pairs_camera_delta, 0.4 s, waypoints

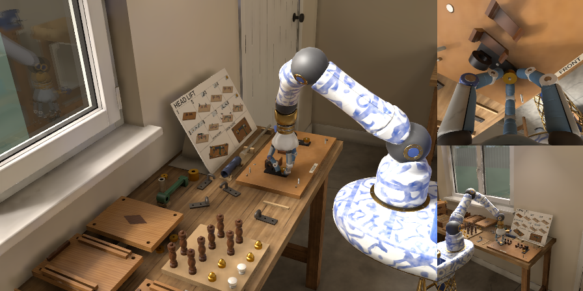R 233 81 1613, 5 88 47, 95 11 -30, 25, tips 0 -22 147, 19 11 147, -16 9 146. Base. Camera 893, -5 -88 -47

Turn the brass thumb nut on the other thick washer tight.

position x=+2 y=+1 z=-1 rotation rx=-2.2 ry=-44.6 rz=-23.8 grip=-19 thumb thumb_x=+0 thumb_y=+6 thumb_z=-2 index index_x=-7 index_y=-5 index_z=-3 middle middle_x=+6 middle_y=-4 middle_z=-3 | base forward=+0 left=+0 turn_left=+0.0
